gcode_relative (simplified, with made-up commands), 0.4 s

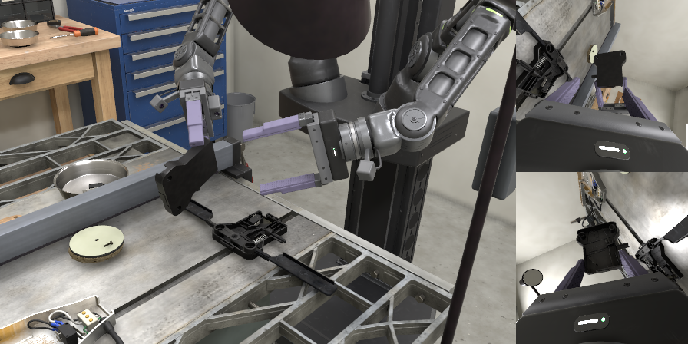R 693 99 160, 56 74 -36, -33 -20 -92, 76. L 634 184 159, 64 -71 -29, 20 -21 96, 96. Camera 1210 740 567, -63 -61 -47, -70 71 2

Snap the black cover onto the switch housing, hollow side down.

T1 G91 G1 X-5.9 Y-2.1 Z8.5 A6.9 B3.6 C-2.6 S65.9
T2 G91 G1 X23.2 Y-12.1 Z14.2 A-8.2 B9.8 C7.0 S96.0
